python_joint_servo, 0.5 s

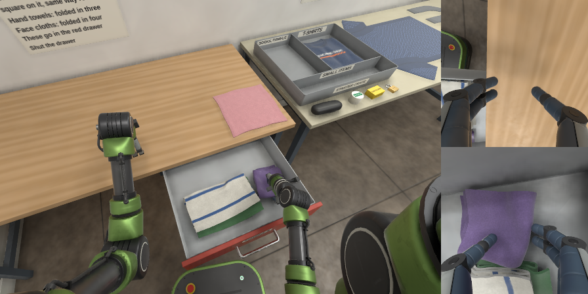R joints 17 -22 111 25 -42 136, 430 -302 694, 23 -11 -97, -96 -21 -21, 57, tips 0 -38 145, 12 36 147, -12 36 147. L joints -3 15 112 -13 -81 -166, 611 221 914, 14 3 -99, 96 24 14, 56, tips 0 37 146, 12 -36 147, -12 -36 146. Torso joints 557. Base. Head -10 55. Camera 104 -13 1552, 56 -10 -82, -17 -99 0
right.servo_j([0.303, -0.376, 1.940, 0.440, -0.726, 2.382])
right.gripper.move(0.057)
right.move_thumb(0.000, -0.038, 0.145)
right.move_index(0.012, 0.036, 0.147)
right.move_middle(-0.012, 0.036, 0.147)
left.servo_j([-0.056, 0.270, 1.954, -0.225, -1.408, -2.896])
left.gripper.move(0.056)
left.move_thumb(0.000, 0.037, 0.146)
left.move_index(0.012, -0.036, 0.147)
left.move_middle(-0.012, -0.036, 0.146)
torso.move(0.557)
base.move(0.000, 0.000, 0.000)
head.move(-0.173, 0.959)

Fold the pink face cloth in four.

right.servo_j([0.307, -0.381, 1.963, 0.430, -0.753, 2.394])
right.gripper.move(0.056)
head.move(-0.172, 0.961)
